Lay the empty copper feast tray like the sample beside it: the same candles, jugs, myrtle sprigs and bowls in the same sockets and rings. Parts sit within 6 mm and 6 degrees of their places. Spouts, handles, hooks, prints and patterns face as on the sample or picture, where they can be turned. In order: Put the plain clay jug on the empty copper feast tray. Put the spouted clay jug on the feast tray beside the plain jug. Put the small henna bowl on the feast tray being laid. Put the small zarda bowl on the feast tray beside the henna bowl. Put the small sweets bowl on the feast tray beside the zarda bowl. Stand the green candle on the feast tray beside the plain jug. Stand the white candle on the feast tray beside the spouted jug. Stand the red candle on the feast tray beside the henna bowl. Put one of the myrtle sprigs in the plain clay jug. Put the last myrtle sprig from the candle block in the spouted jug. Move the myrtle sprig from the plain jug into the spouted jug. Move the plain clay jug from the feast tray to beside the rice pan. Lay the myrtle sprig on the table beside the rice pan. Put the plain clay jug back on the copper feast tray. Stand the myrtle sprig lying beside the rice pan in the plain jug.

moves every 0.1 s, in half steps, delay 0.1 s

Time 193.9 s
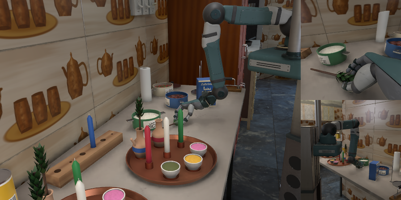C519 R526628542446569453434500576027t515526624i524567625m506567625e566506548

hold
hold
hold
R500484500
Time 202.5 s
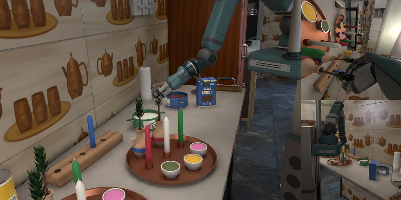C519 R502579490428564528456490411027t515526625i524567625m507567625e588466516

R500508500
R502506500
hold
hold
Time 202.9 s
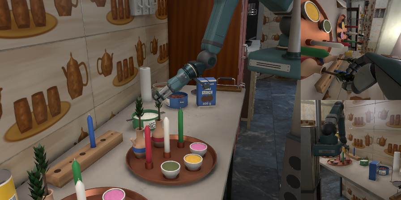C519 R502581490428564528456490411027t515526625i524567625m507567625e587468516

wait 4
Rt500502500i500499500
Rt501500500i500499500m500499500
Rt500498500i500502500m500502500
Rt500496500i500505500m500505500
Rt500490500i500511500m500511500
Rt500492500i500509500m500509500
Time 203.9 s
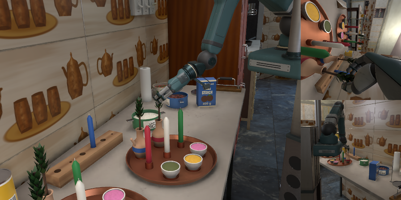C519 R502581490428564528456490411032t515523625i524570625m507570625e587468516

R500500500i500505500m500505500
hold
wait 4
R510492498500500500500
R519484494500498500500
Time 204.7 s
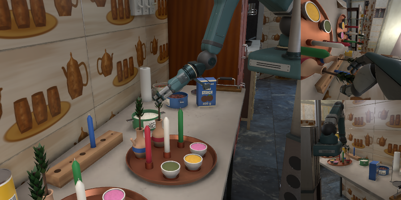C519 R502581490428564528456490411046t515516625i524577626m507577626e586468516

R529476490500496500500
R534470489500496500500
R542462485500494500500
R550454485500494500500
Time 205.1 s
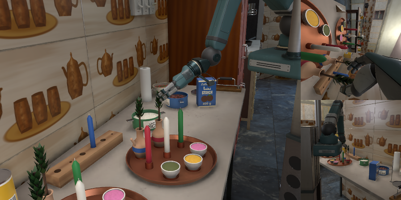C519 R507577488428564527458490410046t515516625i524577626m507577626e591463516

R558446486500494500500
R563440491500494500500
R565436497500494500500
R564436503500494500500
